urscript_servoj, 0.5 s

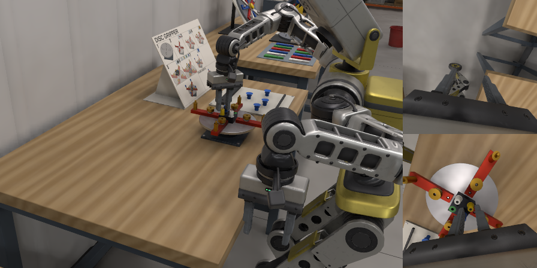R joints 115 27 -111 104 -70 77 114, 416 -84 108, 0 0 -100, 70 71 0, 24. L joints 82 137 -68 115 -77 103 -108, 107 548 162, 0 -1 -100, 100 1 0, 61. Torso joints 336. Base. Camera 12 1158 662, 32 -83 -45, -92 -38 5
servoj([2.0019, 0.4756, -1.9389, 1.8069, -1.2290, 1.3384, 1.9973]) # right
rq_move(200) # right
servoj([1.4373, 2.3871, -1.1879, 2.0137, -1.3494, 1.7932, -1.8919]) # left
rq_move(114) # left
set_torso([0.336])
set_base([0.000, 0.000, 0.0000])

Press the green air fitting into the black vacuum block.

servoj([2.0449, 0.7158, -1.9529, 1.8143, -1.2409, 1.4353, 1.7854]) # right
set_base([0.000, 0.000, 0.0001])
